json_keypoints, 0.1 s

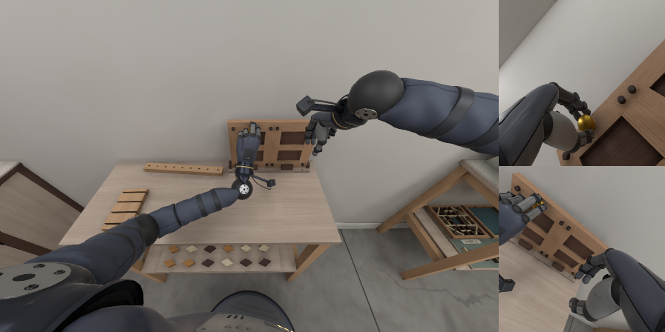R 532 -87 302, 1 0 -100, 98 22 1, 32, tips 15 24 124, 24 70 125, 6 70 126, -10 40 66, -22 39 60. L 643 115 249, 97 22 0, -6 23 -97, 20, tips 15 -28 125, 25 -63 126, 6 -63 125, -10 -40 58, -21 -39 53. Base. Head 12 47. Camera 128 17 618, 67 14 -73, 21 -98 0
{"right": {"points": [531.1, -86.9, 422.0, 506.8, -92.5, 301.8, 557.1, -81.1, 302.1], "thumb": [14.7, 23.6, 124.4], "index": [23.6, 70.2, 125.3], "middle": [6.0, 70.2, 125.5], "ring": [-10.0, 40.0, 65.8], "little": [-21.6, 38.6, 59.5]}, "left": {"points": [525.6, 87.6, 250.0, 641.4, 119.1, 229.8, 643.7, 109.9, 269.1], "thumb": [15.4, -27.7, 124.6], "index": [25.0, -63.0, 126.3], "middle": [5.5, -63.4, 124.8], "ring": [-9.6, -40.5, 57.7], "little": [-21.0, -39.2, 52.9]}, "base": [0.0, 0.0, 0.000], "head": [0.209, 0.821]}

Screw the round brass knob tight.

{"right": {"points": [531.4, -86.8, 421.8, 507.0, -92.5, 301.6, 557.4, -81.0, 302.0], "thumb": [14.8, 24.3, 124.5], "ring": [-10.1, 40.0, 65.5], "little": [-21.4, 38.6, 59.5]}, "left": {"points": [525.8, 87.4, 249.9, 640.8, 122.6, 239.5, 644.6, 106.6, 259.1], "thumb": [15.9, -41.7, 120.8], "index": [23.1, -54.0, 123.8], "middle": [6.5, -59.5, 123.8], "ring": [-9.6, -41.4, 56.0], "little": [-20.9, -40.2, 52.2]}, "base": [0.0, 0.1, 0.000], "head": [0.211, 0.820]}
